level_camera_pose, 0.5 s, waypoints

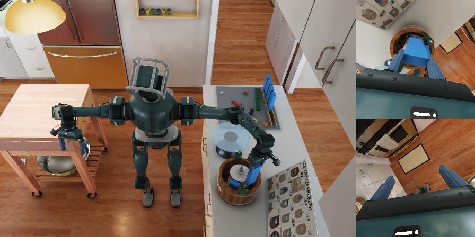R -542 1135 839, 0 91 -42, -94 15 32, 110. L 385 1169 760, 0 100 0, -88 0 -48, 54. Base. Camera 1507, 0 73 68, 100 0 0
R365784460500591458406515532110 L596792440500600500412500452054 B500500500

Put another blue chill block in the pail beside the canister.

R364784460 L596822440500600501412500452048
